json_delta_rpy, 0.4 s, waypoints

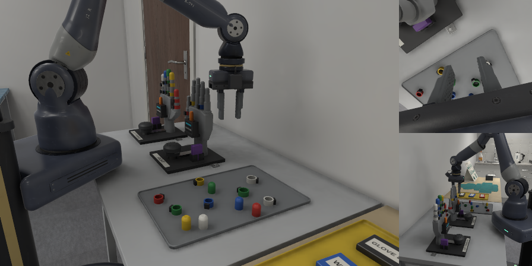R 295 -375 171, 0 0 -100, 65 -76 0, 38. Base. Camera -424 -663 362, 84 45 -30, 47 -88 0

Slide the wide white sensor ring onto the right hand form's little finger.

{"arm": {"position": {"x": -37.7, "y": -76.7, "z": -106.4}, "rotation": {"roll": 0.0, "pitch": -0.2, "yaw": -27.7}, "grip": 0.37}, "base": {"forward": -0.1, "left": 0.0, "turn_left": 0.0}}
